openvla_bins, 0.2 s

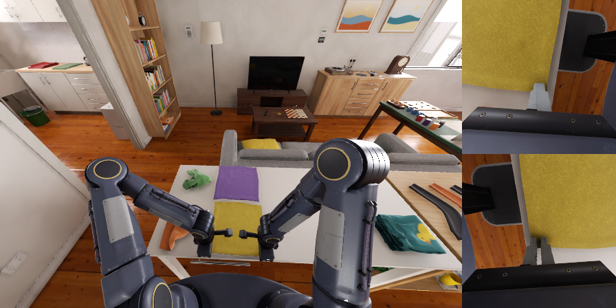R 128 405 643, 0 75 66, 5 -66 75, 7. L -94 397 654, 0 75 66, -4 66 -75, 0. Base. Camera 1596, 0 -75 -66

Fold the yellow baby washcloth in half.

128 127 128 128 128 128 16 128 128 128 128 128 128 0 128 128 128
